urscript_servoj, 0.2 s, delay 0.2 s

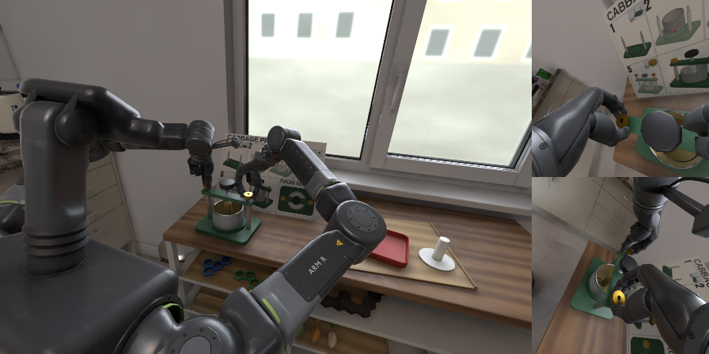R joints 113 28 -74 79 110 -77 -29, 584 -47 158, 0 0 -100, 15 99 0, 22, tips 14 28 124, 24 65 126, 6 65 125, -10 43 56, -22 42 51. L joints 132 23 -97 94 78 -102 105, 586 109 158, 0 0 -100, -78 -63 0, 22, tips 15 -28 124, 24 -64 126, 6 -66 126, -10 -43 56, -22 -42 51. Torso joints 111. Base. Camera -25 -341 539, 84 33 -43, 38 -93 3
servoj([1.9757, 0.4961, -1.2869, 1.3707, 1.9190, -1.3489, -0.5003]) # right
rq_move(197) # right
set_thumb([0.014, 0.028, 0.124]) # right
set_index([0.024, 0.065, 0.126]) # right
set_middle([0.006, 0.065, 0.125]) # right
set_ring([-0.010, 0.043, 0.056]) # right
set_little([-0.022, 0.042, 0.051]) # right
servoj([2.3053, 0.4009, -1.7007, 1.6470, 1.3570, -1.7866, 1.8291]) # left
rq_move(197) # left
set_thumb([0.015, -0.028, 0.124]) # left
set_index([0.024, -0.064, 0.126]) # left
set_middle([0.006, -0.066, 0.126]) # left
set_ring([-0.010, -0.043, 0.056]) # left
set_little([-0.022, -0.042, 0.051]) # left
set_torso([0.111])
set_base([0.000, 0.000, 0.0000])

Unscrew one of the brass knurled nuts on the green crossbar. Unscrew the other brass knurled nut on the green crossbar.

servoj([1.9710, 0.4938, -1.2882, 1.3670, 1.9194, -1.3478, -0.5031]) # right
rq_move(236) # right
set_thumb([0.015, 0.035, 0.122]) # right
set_index([0.023, 0.059, 0.124]) # right
set_middle([0.006, 0.063, 0.123]) # right
set_little([-0.021, 0.041, 0.051]) # right
servoj([2.3076, 0.4002, -1.7129, 1.6474, 1.3639, -1.7768, 1.8320]) # left
rq_move(236) # left
set_thumb([0.016, -0.034, 0.123]) # left
set_index([0.023, -0.059, 0.125]) # left
set_middle([0.006, -0.062, 0.125]) # left
set_ring([-0.010, -0.042, 0.058]) # left
set_little([-0.022, -0.042, 0.052]) # left
set_torso([0.114])
